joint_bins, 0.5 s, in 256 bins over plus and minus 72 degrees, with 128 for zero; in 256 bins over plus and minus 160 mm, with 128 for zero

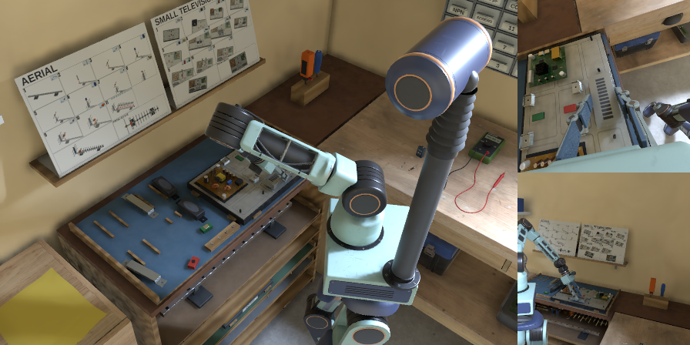R joints -3 62 -49 117 26 18 72, 272 -389 80, -31 -48 -82, -83 55 -1, 51. Torso joints 440. Base. Camera 173 936 1299, 9 -73 -68, -99 -14 1

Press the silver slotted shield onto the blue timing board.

129 132 130 126 129 127 129 77 128 128 128 128
